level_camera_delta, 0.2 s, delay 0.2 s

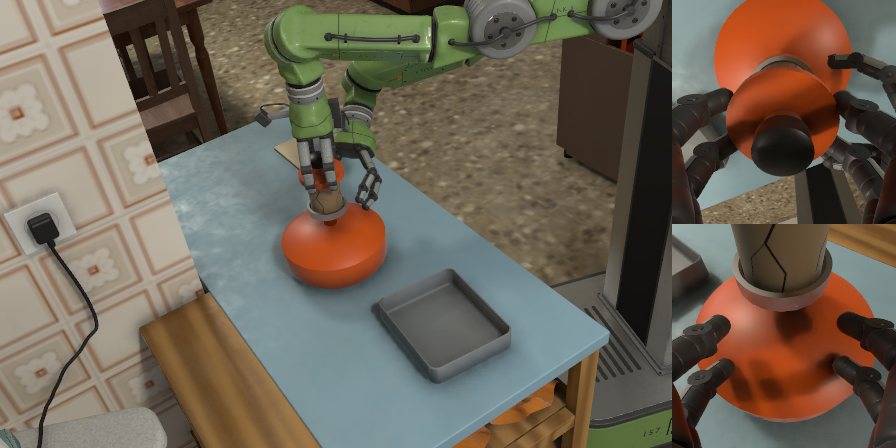R -108 800 1072, -28 54 -79, -94 0 34, 75, tips 18 -45 147, 18 45 147, -18 46 146, -18 -47 147. L -126 699 1019, 1 100 0, -3 0 100, 67, tips 19 41 147, 18 -43 146, -18 -41 146, -18 39 146. Base. Camera 900, -9 62 78, 99 14 0

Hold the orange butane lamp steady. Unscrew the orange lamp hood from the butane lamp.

R500502500500500500501t500499500i500501500m500498500r500509500 L498499500499393500485t500481496i500525496m500528494r500476494 B500500500
